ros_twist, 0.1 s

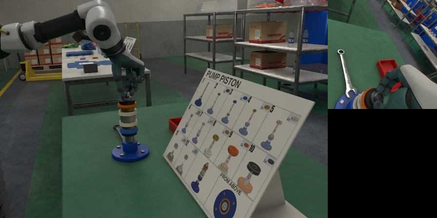R 579 -464 1004, -1 0 -100, 80 59 0, 15, tips 15 31 124, 23 62 124, 6 61 124, -10 40 65, -21 39 59. Base. Camera 334 -1316 1209, 38 88 -29, 91 -40 -4

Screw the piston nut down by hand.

twist: {linear: {x: -0.004, y: -0.001, z: -0.002}, angular: {x: 0.01, y: 0.00, z: -1.54}}
gripper: {position: 0.000}
thumb: {thumb_x: 0.004, thumb_y: 0.065, thumb_z: -0.034}
index: {index_x: -0.008, index_y: -0.037, index_z: -0.014}
middle: {middle_x: -0.005, middle_y: -0.028, middle_z: -0.011}
ring: {ring_x: 0.000, ring_y: 0.000, ring_z: -0.016}
little: {little_x: 0.000, little_y: 0.000, little_z: 0.000}
cmd_vel: {linear: {x: 0.000, y: 0.000}, angular: {z: 0.00}}
